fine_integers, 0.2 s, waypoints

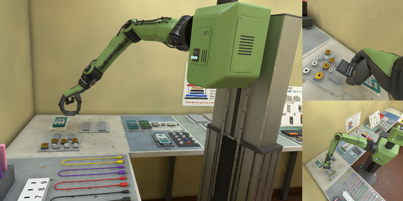R 420 -582 138, 2 1 -100, 97 -24 2, 42, tips 15 17 125, 24 74 126, 7 74 125, -10 42 57. Base. Camera 579 554 478, -46 -86 -23, -89 45 7
41954,-58180,13774,24630,19367,380,4207,1504,1675,12463,2369,7403,12567,666,7360,12550,-1032,4205,5735,0,0,0

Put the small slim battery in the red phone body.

41930,-58140,16535,24625,19361,378,2743,1565,2628,12358,2293,7024,12456,646,7000,12469,-1030,4208,5726,-1,0,1
